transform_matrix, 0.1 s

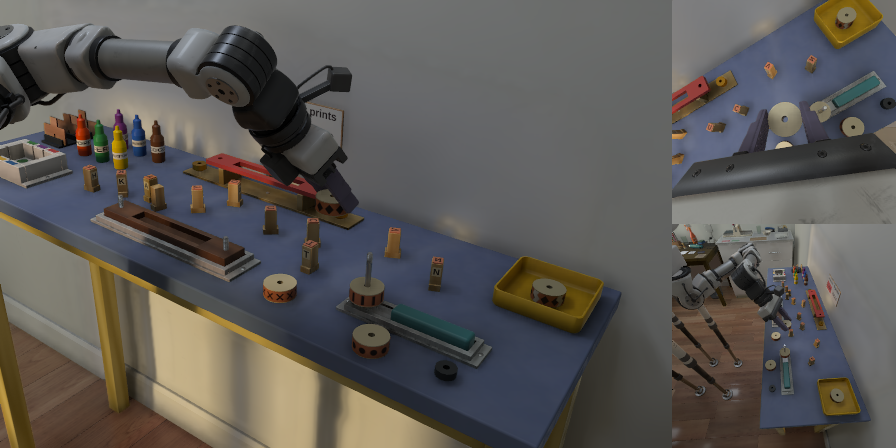R 707 -122 143, 60 -12 -79, -19 -98 0, 43. Camera 135 -619 475, 68 59 -44, 67 -74 5
matrix: 0.775 -0.188 0.604 0.707 -0.146 -0.982 -0.118 -0.122 0.615 0.004 -0.788 0.143; gripper: 0.043

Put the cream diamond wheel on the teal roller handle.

matrix: 0.751 -0.298 0.589 0.706 -0.228 -0.954 -0.193 -0.169 0.619 0.011 -0.785 0.136; gripper: 0.039
